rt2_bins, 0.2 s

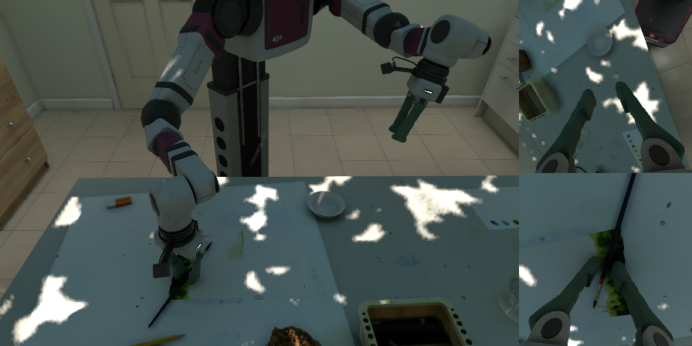R 349 -566 759, 0 -1 -100, -94 -34 0, 20. L 519 -78 966, -12 -31 -94, -57 80 -19, 34. Camera 795 -776 1390, -57 54 -62, 70 71 -1

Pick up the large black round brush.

0 128 128 128 130 128 128 230 128 128 128 128 128 128 169
